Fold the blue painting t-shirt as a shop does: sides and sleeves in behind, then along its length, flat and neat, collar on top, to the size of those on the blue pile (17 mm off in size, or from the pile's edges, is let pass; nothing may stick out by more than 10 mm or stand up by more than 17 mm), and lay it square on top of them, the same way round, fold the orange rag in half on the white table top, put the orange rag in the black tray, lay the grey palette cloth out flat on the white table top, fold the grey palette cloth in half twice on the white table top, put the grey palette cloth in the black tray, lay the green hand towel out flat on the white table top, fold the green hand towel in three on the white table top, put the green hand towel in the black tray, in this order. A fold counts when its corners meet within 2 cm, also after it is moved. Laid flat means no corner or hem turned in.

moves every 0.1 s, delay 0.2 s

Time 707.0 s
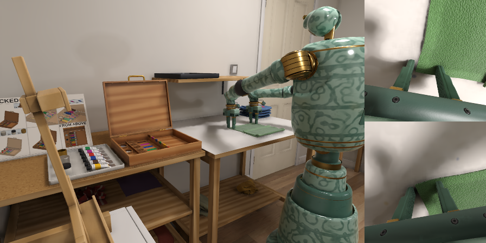C513 R632594648504600494553492415040e690528612 L584593617504600494553492415040e583520551

R501501498500500500497 L501502498500500500497
R502501497 L502502497
R502501497500500500497 L502501496500500500497
R503501496 L503501495
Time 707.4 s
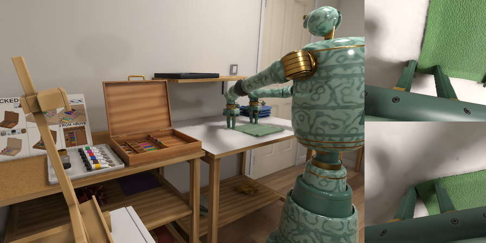C513 R633594648504600494553492415035e690528612 L584593617504600494553493415035e583520550

R503501496500500500497 L503501496499500500497
R503501496 L502501496
R502501496500500500497 L502502496500500500497
R503501495 L503501495
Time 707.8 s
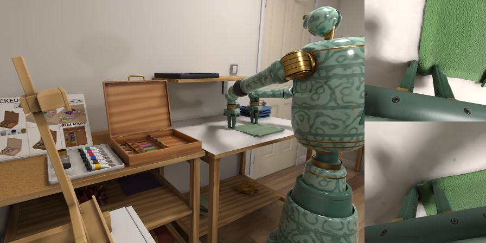C513 R633594647504600494553493415028e692530612 L585593616504600494553493415028e581520549

R503501496500500500497 L503501495500500500497
R503501496 L503502495
R502502497499500500497 L502502497499500500497
hold
